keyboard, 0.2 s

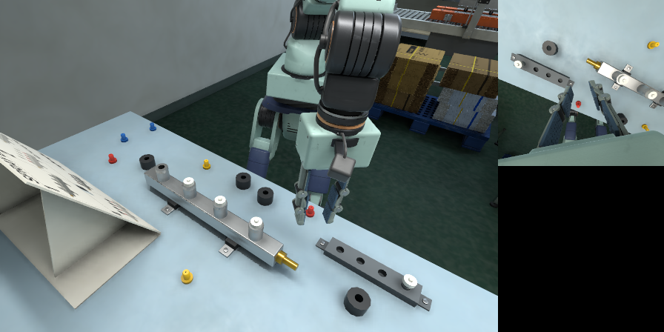R 127 367 326, 0 100 0, -100 0 -9, 40. Base. Camera 496, 2 63 77, 100 -3 0

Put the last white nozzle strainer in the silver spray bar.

> d42 f3 s19 e2
